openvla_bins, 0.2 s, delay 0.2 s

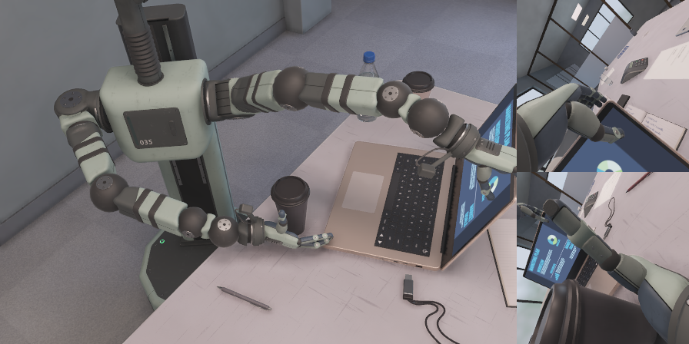R 122 100 1173, 78 -58 26, 63 76 -19, 81, tips 102 1 27, 19 96 101, 3 98 104, -9 97 100. L 449 40 932, 47 76 45, -75 7 66, 55, tips 13 -6 105, 18 -73 106, 4 -74 106, -11 -90 102. Camera 956, -11 -72 -68

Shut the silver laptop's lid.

128 128 128 128 128 128 255 128 128 128 128 128 128 128 128 128 128 128 128 120 128 133 128 127 129 176 128 128 128 128 128 128 128 128 128 128 128 128
